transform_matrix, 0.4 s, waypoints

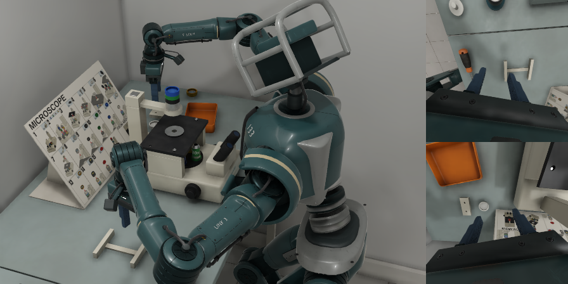R 546 -291 175, 1 1 -100, -31 95 1, 66. L 333 317 176, 1 0 -100, 95 -30 1, 48. Base. Camera -217 1270 1161, 28 -78 -56, -94 -33 -1
right matrix: -0.951 -0.308 0.007 0.546 -0.308 0.951 0.010 -0.291 -0.010 0.008 -1.000 0.175; gripper: 0.066
left matrix: 0.301 0.954 0.006 0.333 0.954 -0.301 0.001 0.317 0.002 0.005 -1.000 0.176; gripper: 0.048
base: 0.000 0.000 0.000

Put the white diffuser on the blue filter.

right matrix: -0.994 -0.107 0.010 0.585 -0.107 0.994 0.006 -0.340 -0.011 0.005 -1.000 0.058
left matrix: 0.301 0.954 0.005 0.333 0.954 -0.301 0.001 0.318 0.002 0.005 -1.000 0.176
